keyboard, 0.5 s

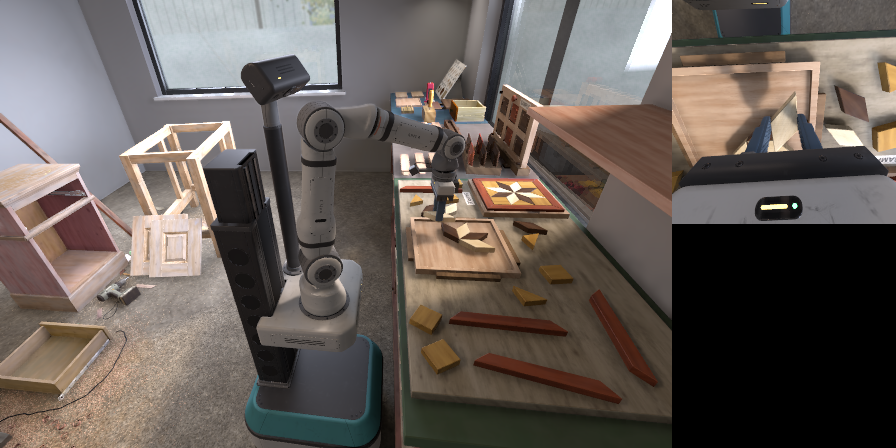R 292 534 870, -1 100 1, 9 -1 100, 37. Base. Camera 630, -3 54 84, 100 5 0

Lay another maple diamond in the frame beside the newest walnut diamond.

> a4 f8 s48 e2 x10
